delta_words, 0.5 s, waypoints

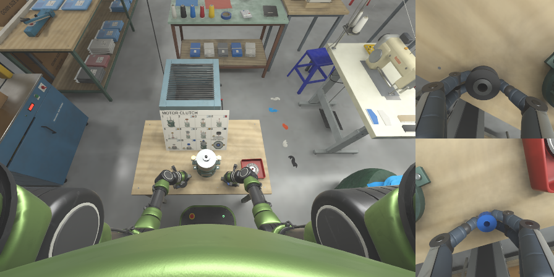R 137 1063 232, 0 100 0, 97 0 -25, 23, tips 0 -19 145, 12 20 146, -12 23 147. L -158 1065 232, 0 100 -1, 86 1 51, 42, tips 0 29 145, 12 -30 146, -12 -31 146. Base. Head 0 63. Camera 1824, 0 89 45, 100 0 0

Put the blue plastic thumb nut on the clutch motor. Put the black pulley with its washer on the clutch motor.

R right 14 up 83 away 16 ccw 9 close 15t500517494i500487496m500484495 L up 101 tipaway 0 close 15t500480494i500518495m500520495 B500500500
